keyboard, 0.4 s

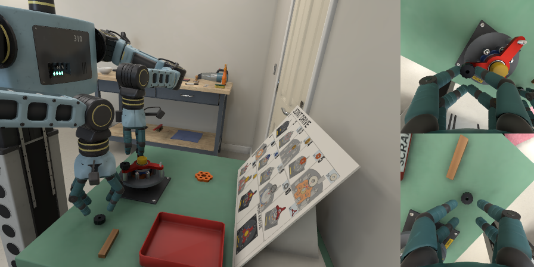R -209 358 453, 0 100 0, -93 0 -38, 33, tips 19 -25 131, 19 25 131, -19 24 131, -19 -24 131. L -178 305 644, 0 100 0, 35 0 -94, 20, tips 18 18 131, 19 -18 131, -19 -6 127, -19 7 127. Base. Camera 403, 3 34 94, 100 -9 0

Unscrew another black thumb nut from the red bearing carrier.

L> w15 e48 z9 thumb 0 10 1 index 0 -15 2 middle 0 -6 1 ring 0 7 1
